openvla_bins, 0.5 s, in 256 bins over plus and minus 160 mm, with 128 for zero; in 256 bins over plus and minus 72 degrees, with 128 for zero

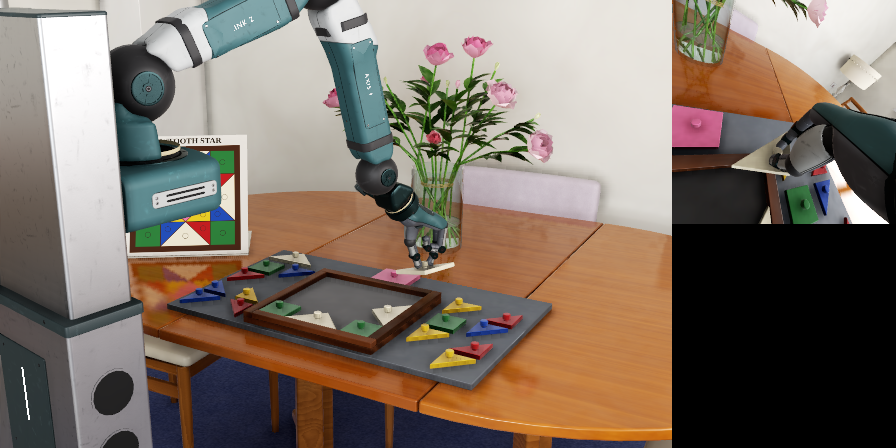R 173 71 1615, 0 90 44, 93 -16 33, 2, tips 15 34 124, 16 60 125, 7 44 67. Base. Camera 1338, -1 -96 -29

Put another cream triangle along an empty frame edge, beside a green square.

25 125 129 111 92 107 1 128 128 128 128 128 128 128 127 126 128 128 128
